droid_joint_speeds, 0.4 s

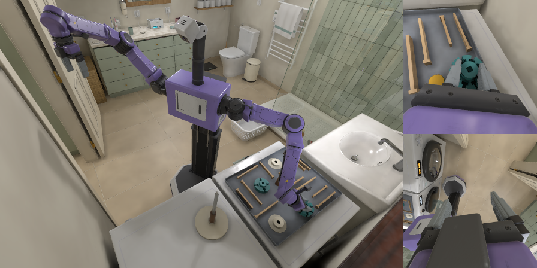R joints 169 37 26 62 68 159 113, 431 -413 580, 0 0 -100, 0 -100 0, 94. L joints 62 100 80 92 -102 -99 -18, 219 752 64, -42 66 -62, 84 54 0, 39. Torso joints 822. Base. Camera 906 457 1022, -64 -31 -70, -47 88 4

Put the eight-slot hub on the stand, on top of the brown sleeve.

[-0.01, -0.01, 0.00, -0.01, 0.00, 0.00, 0.00, 0.00, 0.13, 0.05, 0.14, 0.07, 0.00, -0.05, -0.27, 0.69, 0.000, 0.000, 0.000, 0.000]
